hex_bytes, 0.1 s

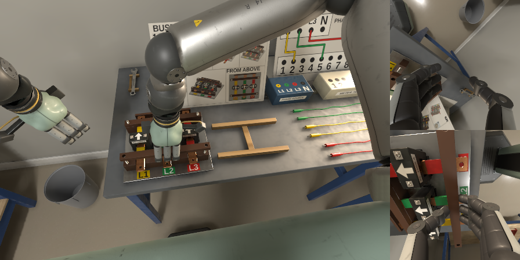R -83 496 263, -12 99 -3, 15 -2 -99, 14, tips 0 -18 144, 23 14 147, 0 14 146, -23 14 147. L -340 418 303, -9 94 32, -74 -28 62, 54, tips 0 37 145, 23 -35 147, 0 -35 147, -23 -35 147. Base. Head -9 56. Camera 592, 0 83 56, 100 0 0

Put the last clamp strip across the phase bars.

7F27FF804800800800FF9800800800800800800800800800800800800800800800800800800917800800800800800800800800800800800800800800800800800
